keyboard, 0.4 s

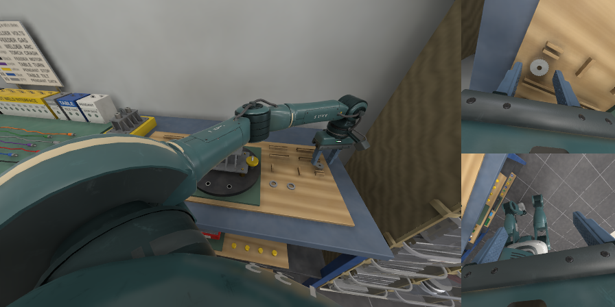R 325 97 -42, 0 100 0, 66 0 -76, 110. L 344 393 426, -1 100 0, -100 -1 -9, 52. Base. Head 49 40. Camera 440, 0 64 77, 100 0 0

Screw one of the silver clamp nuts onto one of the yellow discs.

L> a2 f21 s3 x12
